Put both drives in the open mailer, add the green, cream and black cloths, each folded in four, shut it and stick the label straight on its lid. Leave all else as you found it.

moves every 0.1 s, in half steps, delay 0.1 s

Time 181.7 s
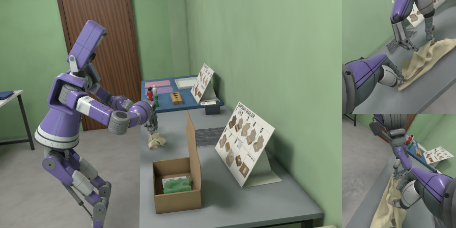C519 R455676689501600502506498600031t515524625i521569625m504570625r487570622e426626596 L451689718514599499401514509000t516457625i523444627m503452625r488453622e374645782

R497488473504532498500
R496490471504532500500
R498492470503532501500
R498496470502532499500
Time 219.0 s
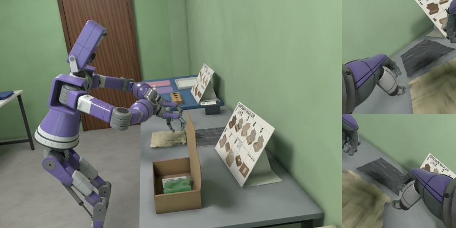C519 R495669669521598502597479508036t515521624i521573625m504572625r487573622e429621597 L493669718521598502403522492037t515479624i521427625m504428625r488427622e412619774

hold
L500500500
R498500501501500502500t500503500i500497500m500497500r500497500 L500500500501502502500t500497500i500502500m500502500r500503500
R494504501499500503500t500504500i500498500m500499500 L496502500499502503500t500496499i500501500m500501500
R488506503500502504500t500510498i500494499m500497499 L490506498500502504500t501490498i500505499m500502499
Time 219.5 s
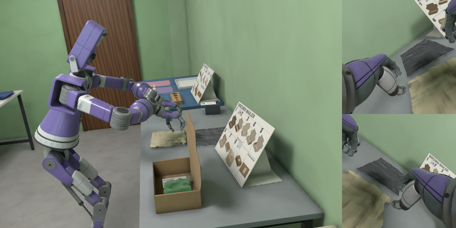C519 R495669670520598502598479508034t515522624i521571625m504571625r487572622e429621597 L493669718521598502402521492034t515478624i521428625m504428625r488428622e412619774

R480512505499502507500t500501500i500499500m500499500e502498504 L483512497499502507500t500499500i501500500m500499500
R474514505500504509500t500506499i500496500m500497500e502498504 L477514497500504509500t500495500i500503500m500501500
R468518506499504512500t500496501i500501501m500500501 L471518498499504512500t499504501i500500501m500501501
R461520507499506513500i500501500 L466520498499506513500t500498500i500501500m500501500
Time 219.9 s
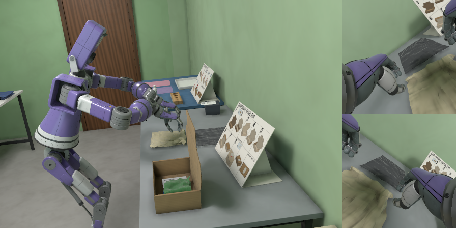C519 R490671670516599501599484506025t515528624i521568625m504569625r487570622e429621598 L489671717516599501401516494028t515473624i521430625m504429625r488430622e410619775

R459520507500506515500m500501500 L463522497500506515500t500503500m500501500
R461520507500506515500 L465520496500506515500m500501500
R466520507499506513500 L470518496499504513500
R469518505499504512500 L474516496499504512500
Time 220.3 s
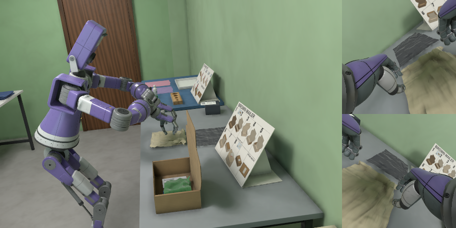C519 R483675671507600500600493502030t515525624i521569625m504569625r487570622e429623599 L482675716507600500400507498029t515474624i521431625m504430625r488430622e409619776

R477512504500502509500 L479514496500504509500
R483508501501502506500 L486510498
R492504501 L493504499499502503500
hold
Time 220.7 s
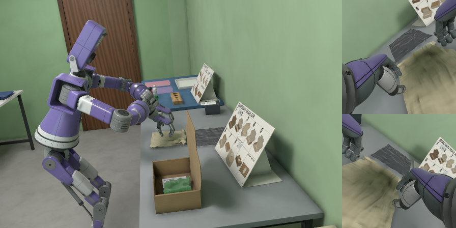C519 R478678672500600500600500500030t515524624i521569625m504569625r487570622e429624600 L478678716500600500400500500029t515475624i521431625m504431625r488430622e408620777

R500500500 L500500500
hold
R500502500
R504504500 L504502498
R507508501 L508506499
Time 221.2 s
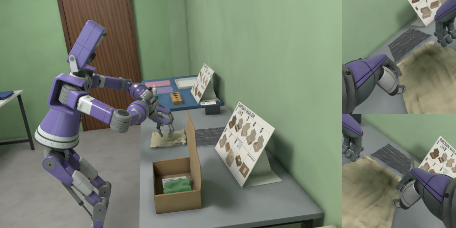C519 R477678672500600500600500500030t515524624i521569625m504569625r487570622e429625600 L477678716500600500400500501029t515475624i521431625m504431625r488430622e408620777

R511512500 L513512501
R515516500499502498500 L515516500502500499500
R517520499 L517522499
R516522502e503502507 L517524499
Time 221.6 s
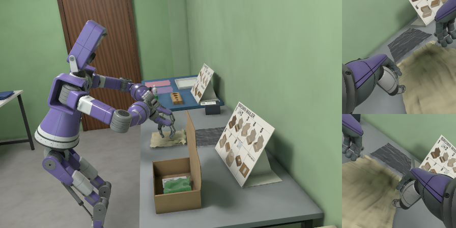C519 R479680672500600500600500499030t515524624i521569625m504569625r487570622e429626601 L480680716500600500400500501029t515475624i521431625m504431625r488430622e409621776

R513526499 L513526501499502498500
R511526500 L509526500e502506495
R506526499 L506526499
R503526501 L504526500
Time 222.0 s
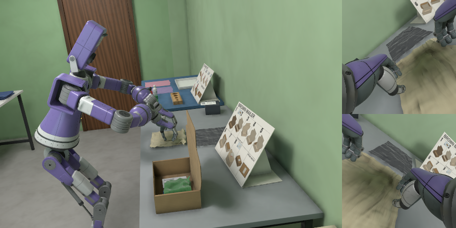C519 R482685672500600500600500499030t515524624i521569625m504570625r487570622e429627602 L482685716501600500400501502029t515475624i521431625m504431625r488430622e410623774

R500528500 L500526500
R500524500 L500524500
R502518499 L500518500
R500514500 L500512500
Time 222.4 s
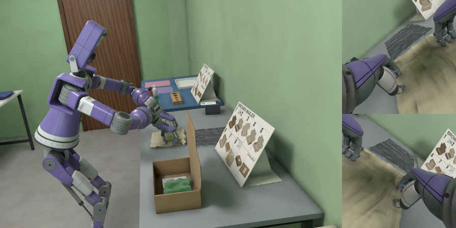C519 R482691672501600500600499499030t515524624i521569625m504570625r487570622e428629603 L483691715501600500400501502029t515475624i521431625m504431625r488430622e410625773

L500506500
hold
R500502500500500500500 L500502500
hold
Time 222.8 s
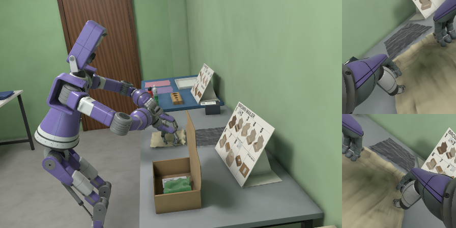C519 R483692672501600500600499499030t515524624i521569625m504569625r487570622e428630604 L483692715501600500400501502029t515475624i521431625m504431625r488430622e410626772

Rt500503500i500498500m500497500r500497500 Lt500499500i500501500m500502500r500504500
Rt500505500i500496500m500495500r500495500 Lt500496500i500504500m500505500r500506500
Rr500495500
Rt500504500i500496500m500495500r500495500 Li500504500m500505500r500506500
Rt500504500i500496500m500495500r500495500 Lt500497500i500504500m500505500r500506500
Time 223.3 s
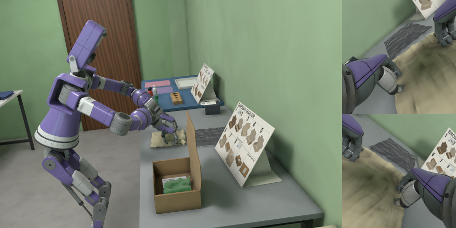C519 R483692672501600500600499499022t515529624i521566625m504564625r487565622e428630604 L483692715501600500400501502022t515472624i521435625m504436625r488436622e410626772

Rt500504500i500496500m500495500r500495500 Lt500497500r500506500
Rt500504500i500495500m500495500r500495500 Lt500497500i500504500m500505500r500506499
Rt500505500i500495500m500495500r500495500 Lt500496500i500504500m500505500r500506500
Rt500505500i500495500m500495500r500495500 Lt500496500i500504500r500506500
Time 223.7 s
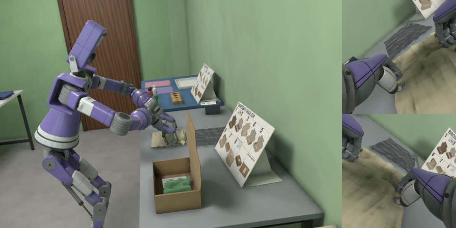C519 R483692672501600500600499499013t515532625i521562625m504559625r487559622e428630604 L483692715501600500400501502015t515470624i521439625m504441625r488443622e410626772

Rt500505500i500495500m500495500r500494500 Lt500496500i500504500m500505500r500505500
Rt500505500i500495500m500495500r500494500 Lt500496500i500504500m500505500r500506500
Rt500505500i500495500m500495500r500494500 Lt500496500i500504500r500506500
Rt500506500i500494500m500494500r500494500 Lt500496500i500504500m500505500
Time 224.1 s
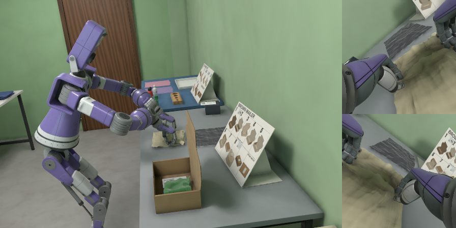C519 R483692672501600500600499499002t516538625i521555626m504553626r487552622e428630604 L483692715501600500400501502005t515465624i521444625m504447625r488451622e410626772

Rt499506500i500494500m500494500r500495500 Lt500495500i500504500m500505500
Rt499508499i500494499m500494499 Lt500495500i500504500m500505500
Rt499507499m500497499 Lt500494500i500505500m500504500
Rt501516494i499491497m500494497 Lt500493499i500506499
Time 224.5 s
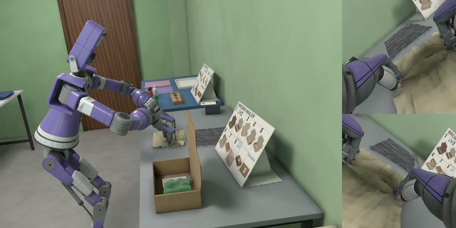C519 R483692672501600500600499499000t515540626i521550626m504549626r487547622e428630604 L483692715501600500400501502000t515464625i521447626m504450626r488453622e410626772

Rt503526489i498486494m501492495 Lt500497499i500506498m500501499
Rt504534483i498481491m501489494 Lt501483495i499509497m501506498
R500502500 Lt503472489i498514494m501509496
Lt504463483i497519491m501512494
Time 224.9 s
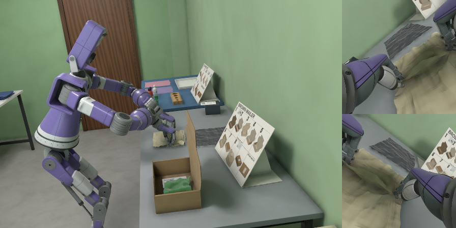C519 R483692672501600500600499499000t515544624i521549625m506547625r487547622e428630604 L483692715501600500400501502000t515463626i521449626m504451626r488453622e410626772

Li498519491
hold
Lt503465483
hold
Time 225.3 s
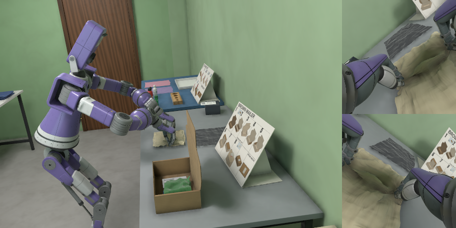C519 R483692672501600500600499499000t515544625i521550625m507546625r487547622e428630604 L483692716501600500400501502000t516462625i521449626m506452626r488453622e410626772

hold
R500496500 L500496500
R500488500 L500488500
R502474499 L501476502
R504466498 L501466502
R503458501e510476493 L503458501
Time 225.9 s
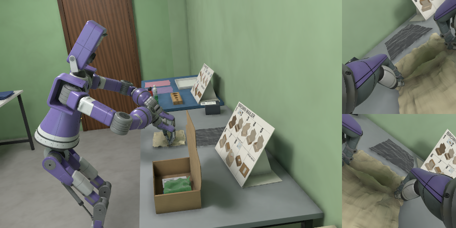C519 R483688672501600500600499499000t515544625i521550626m507546625r487547622e428628603 L483688716501600500400501502000t516462625i521449626m506452626r488453622e410624773

R503454501 L503454501
R504450500499500498500 L503452501499500498500e504474509
R505450498499500494500t500499500i500501500m497504500r500504500 L503450501500498496500e502474510
R505450498500498491500 L503450501501498493500e501480508
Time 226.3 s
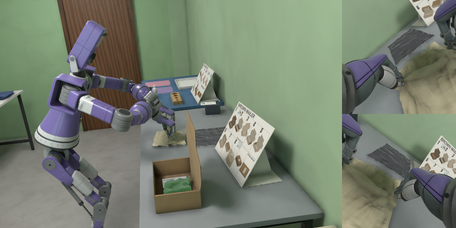C519 R484678672503600500600497499000t515544625i521551626m507546625r487547622e430623602 L484678716503600500400503501000t516462625i521449626m506452626r488453622e411619775

R506452499500498491500i500499500 L504452500500498491500e500484509
R507452501500496491500t501509496i499492497m499499499 L507452501500498489500
R509452500500496491500t501509497i499493497m500499499 L508452503500496489500
R513454499500498491500t501503499i500496499m500501500 L506454504500496491500
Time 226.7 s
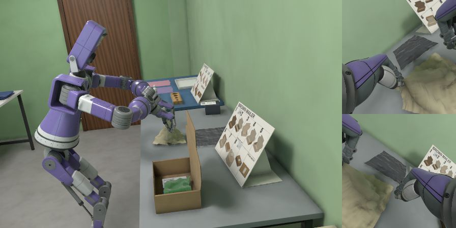C519 R485668672510600500600490501000t514545624i521552626m504549625r487551622e431620600 L485668716510600500400510499000t516462625i521449626m506452626r488453622e410616777

R513454499500498491500t501501499i500497499 L508452503500498491500
R513456499500498491500i500497499 L510456502500498491500
R511462500499498494500t500501499i500497499 L509464500499498494500
R509474500499498494500 L507472501500498496500
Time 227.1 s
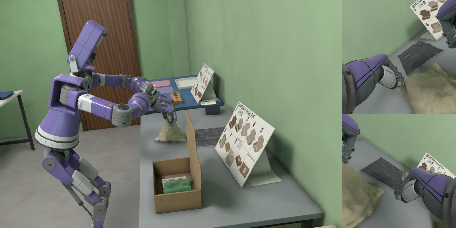C519 R488659672515599500599485502000t514542624i521550625m504550625r487551622e431617599 L487659717515599500401515498000t516462625i521449626m506452626r488453622e410614778

R507482501 L505480502500500496500
R503490501t501503499e504488498 L503490501
hold
R500500500
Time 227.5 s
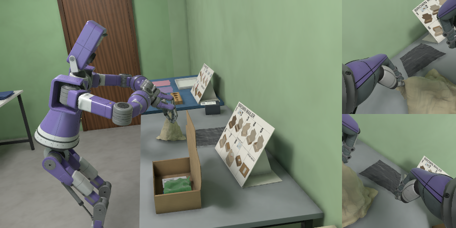C519 R489656672517599500598483503000t514542624i522550626m504550625r487551622e432615599 L488656717517598500402517498000t516462625i521449626m506452626r488453622e410613778

Ri500501500
hold
Rt500502499 L500500500
hold
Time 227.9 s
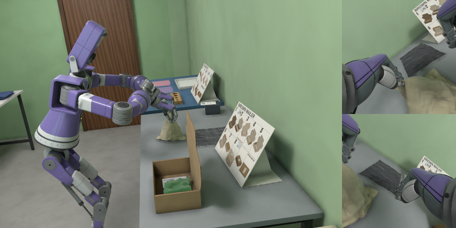C519 R489656672517599500598483503000t514542624i522550625m504550625r487551622e432615598 L488656717517598500402517498000t516462625i521449626m506452626r488453622e410613778

hold
Rt501503499m500499500
Ri500501500
hold
Rt500503499
Ri501502500
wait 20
Rt500502498
hold
Rt500503498
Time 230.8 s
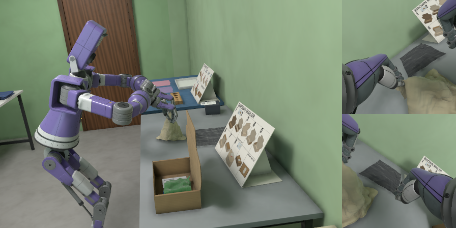C519 R489656672517599500598483503000t513541623i522549625m504549625r487551622e432615598 L488656717517598500402517498000t516462625i521449626m506452626r488453622e410613778

R499502503t500503499i501505501m500501500r500501500
R498504505t500494501i502513503m500508501r500508501 L498504505
R496510511499500503500t500481501i501523502m500516502r500520501 L496510511501500502500
R495516518t500474501i501525502m500525502r500523501 L495516518500500504500e492494510
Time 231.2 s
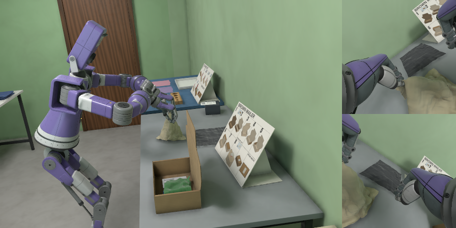C519 R489657673517599500599483503007t513535624i523558628m504556626r487558623e432615600 L487657718517599500401517498000t516462625i521449626m506452626r488453622e410613779

R491522524500502504500t500480500i500520499m500518500r501516499 L495520522500500504500
R490526526501502506500t501490500i499510498m500512499r500508498 L494524527500500504500
R489528529501502506500t501498500r500503499 L491532528501502506500
R490530531501502506500 L492532532499502507500
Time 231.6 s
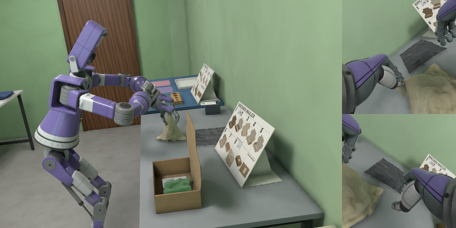C519 R487661677513599500599487502044t514516624i523576626m504574626r487574622e433617603 L486661722514599500401514498000t516462625i521449626m506452626r488453622e408613781

R489530529500500504500i499500500 L493530529499500507500
R489532529501500506500t500501500i499499500 L493532529501500506500
R489534529501502506500 L492532526500502504500
R491532528501502506500t501501500 L492532526500502504500
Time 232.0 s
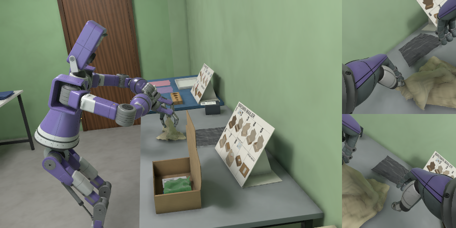C519 R485668684509600500600491501044t514517624i522576626m504576626r487576622e434621609 L484668728509600500400509499000t516462625i521449626m506452626r488453622e405614783

R491534528499502507500t501501500 L493534527500502504500
R490534526i500499499 L494534527500502504500
R490534526500500504500e501510526 L494534525500502504500
R492530521501500506500 L495532522500500504500
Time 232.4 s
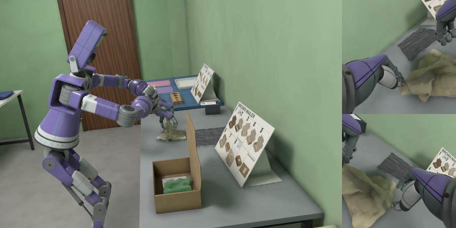C519 R482676690504600500600496500043t515518624i521575625m504576626r487576622e434625617 L483676734505600500400505500000t516462625i521449626m506452626r488453622e401616786

R495526518 L495526518
R493522514500502504500 L497520512501500502500
R495514509 L497514508
hold
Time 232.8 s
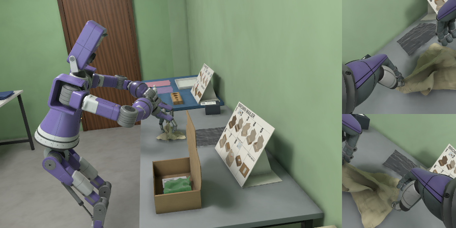C519 R481680693501600500600499499043t515518624i521575625m504576626r487576622e434626620 L482680737504600500400504500000t516462625i521449626m506452626r488453622e400617786

L498502501
hold
hold
R503504501
R505508502500502500500
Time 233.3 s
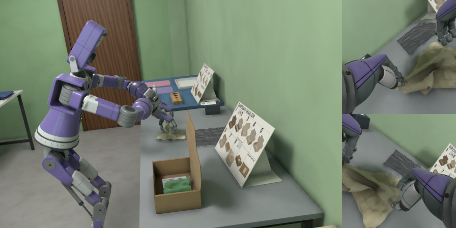C519 R481681693501600500600499499043t515518624i521575625m504576626r487576622e434627620 L482681737504600500400504500000t516462625i521449626m506452626r488453622e399617786

R508514503500504500500
R509518505500504500500
R509524505500506500500
R506526504500506500500
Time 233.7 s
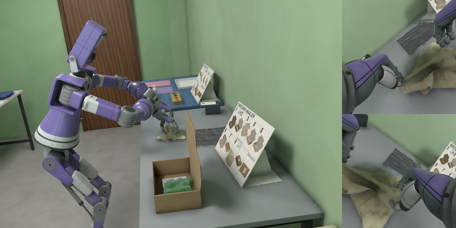C519 R483684694501600500600499496043t515518624i521575625m504576626r487576622e433628623 L482681737504600500400504500000t516462625i521449626m506452626r488453622e399617786

R505528502
R504526500
R502524499
R500522500
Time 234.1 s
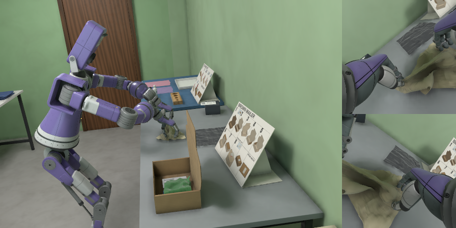C519 R484689694501600499600499495043t515518624i521575625m504576626r487576622e432630625 L482680737504600500400504500000t516462625i521449626m506452626r488453622e399617786

R500518500
R500514500
hold
hold
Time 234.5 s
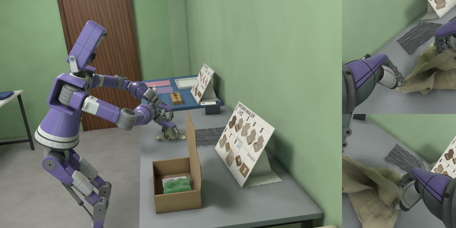C519 R484692694501600500600499495043t515518624i521575625m504576625r487576622e431632625 L482680737504600500400504500000t516462625i521449626m506452626r488453622e399617786

hold
Rt500504500i500496500m500495500r500494500
hold
Ri500496500m500495500r500494500
Rt500504500i500496500m500495500r500494500
Rt500504500i500496500m500495500r500494500
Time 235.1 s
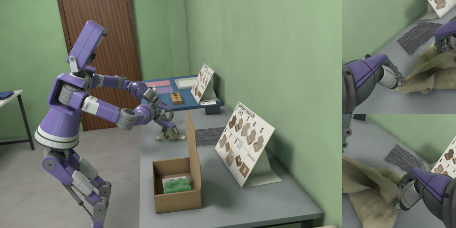C519 R484692694501600500600499495036t515520624i521571625m504571625r487570622e431632625 L482680737504600500400504500000t516462625i521449626m506452626r488453622e399617786

Ri500496500m500495500r500494500
Rt500504500i500496500m500495500r500494500
Rt500504500i500496500m500495500r500494500
Rt500504500i500496500m500495500r500494500
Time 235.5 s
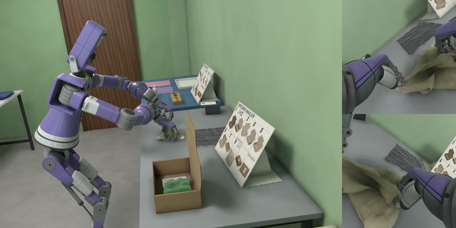C519 R483692694501600500600499495028t515523624i521567625m504565625r487563622e431632625 L482680737504600500400504500000t516462625i521449626m506452626r488453622e399617786

Rt500505500i500496500m500495500r500494500
Rt500505500i500496500m500495500r500494500
Rt500505500i500496500m500495500r500494500
Rt500505500i500496500m500495500r500494499
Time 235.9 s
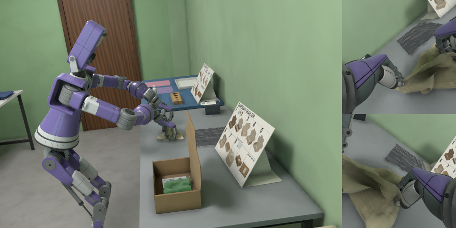C519 R483692694501600500600499495018t515527624i521562625m504559625r487556622e431632625 L482680737504600500400504500000t516462625i521449626m506452626r488453622e399617786

Rt500505500i500496500m500495500r500494499
Rt500506500i500496500m500495500r500495500
Rt501506500i500496500m500495500
Rt501506500i500495500m500495500
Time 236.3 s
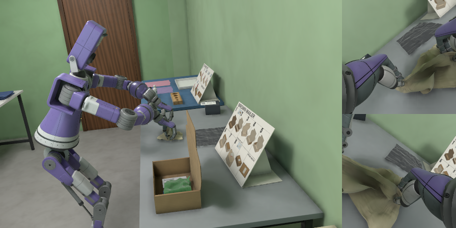C519 R483692694501600500600499495008t514532624i521557625m504553626r487549621e431632625 L482680737504600500400504500000t516462625i521449626m506452626r488453622e399617786

Rt500506500i500495500m500495500
Rt500506500i500495500
Rt500507499i500494499
Rt500503499i500494498
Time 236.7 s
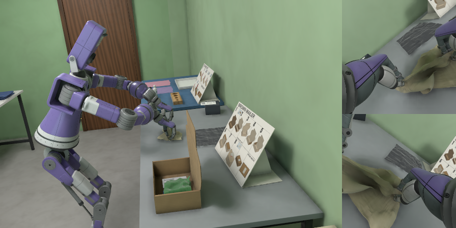C519 R484692694501600500600499495000t515536626i522553626m504549626r487547622e431632625 L482680737504600500400504500000t516462625i521449626m506452626r488453622e399617786

Rt501516495i499492497m501494497
Rt503528489i498486494m501491495
Rt504536483i497481491m501489493
Ri497481491
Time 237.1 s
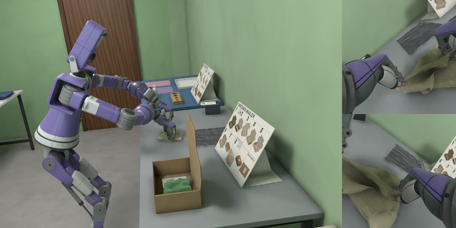C519 R484692694501600500600499495000t515537625i523551626m504549626r487547622e431632625 L482680737504600500400504500000t516462625i521449626m506452626r488453622e399617786

hold
Rm497489494
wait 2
R500498500e504492498 L502498499
R500488500500498500500 L502494499
